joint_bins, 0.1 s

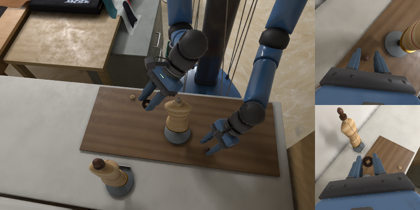R joints -13 22 113 -41 -105 -143, 592 -248 297, 46 -55 -70, -74 -67 4, 31. L joints -16 25 70 26 -70 132, 632 -32 71, 29 -50 -82, -87 -50 0, 39. Torso joints 734. Base. Camera 911 -126 891, -46 -13 -88, -15 99 -6

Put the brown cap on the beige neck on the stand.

120 126 138 131 126 122 63 128 128 128 128 128 128 105 128 128 128 128
